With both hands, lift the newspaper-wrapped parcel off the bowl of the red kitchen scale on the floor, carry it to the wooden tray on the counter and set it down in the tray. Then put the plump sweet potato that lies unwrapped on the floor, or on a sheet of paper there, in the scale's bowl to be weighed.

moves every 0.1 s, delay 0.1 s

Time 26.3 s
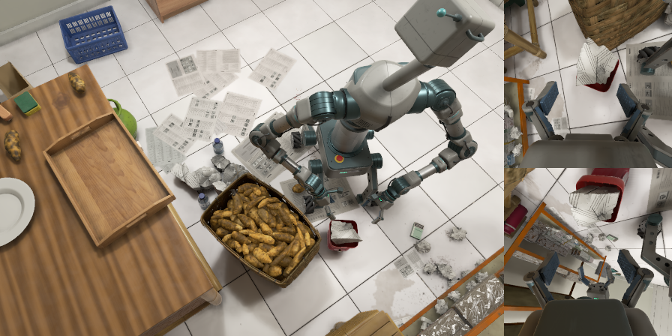C566 R598917384556574463512537592096e509851453 L640921382445574461469526592096e735853440

R499508497499502500460 L503508499501499498460
R496519494498503501460 L505519496503498496460
R493532491497505503460e516513503 L508531492505497494460
R492541488496506504460e522517504 L510540489506496493460
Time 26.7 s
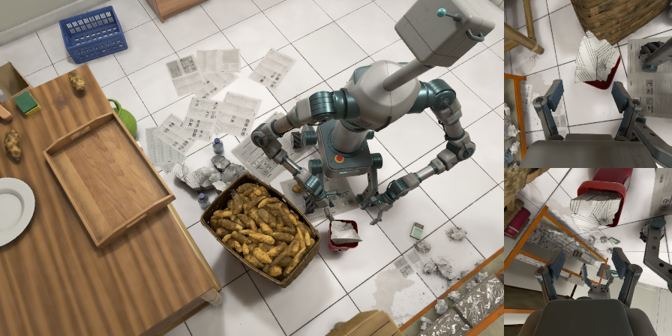C566 R596923382554574460514539591071e511853454 L642927381449577462469524592072e733854439

R491546487496507504475e528520504 L512545489507495492460
R490547486495507505500e531521503 L511545489508495491472
R493545486496506505500 L508543488506495492500
R498541486497505504500 L504541489505496493500
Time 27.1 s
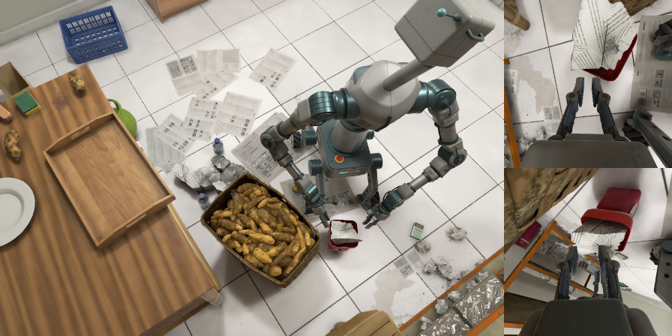C566 R593944376545574450520546587036e522861455 L646947376461586468465518592014e724857433

R505531484498504502500 L497533490
R510523485 L492524490
R510515488 L491517493
R508510492 L493512496
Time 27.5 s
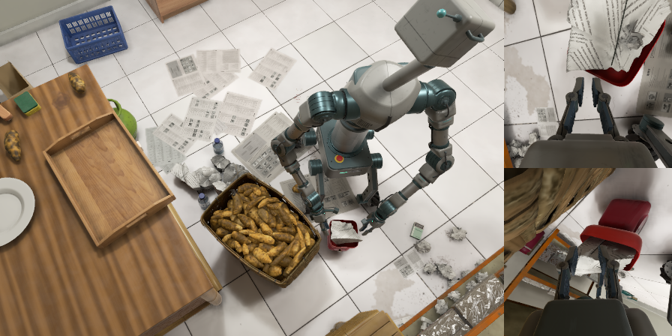C566 R596957369541574447523548585036e535868451 L645962371465589471463516592014e711861427

R508506495 L493507498
R509504497 L492504498
R509501499 L490502499
R511500500 L489500499
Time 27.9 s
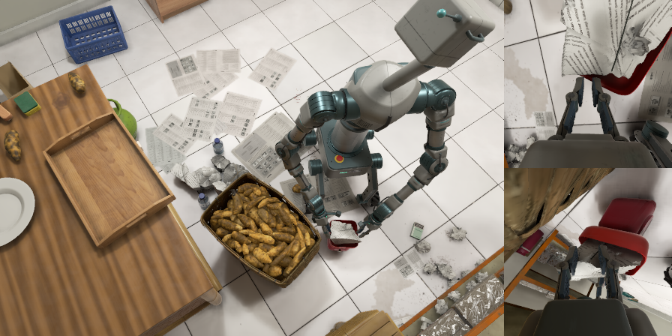C566 R599961367541574447523548585036e540870447 L642965370466589470463516592014e704862426

L490498500
hold
R508498502
hold
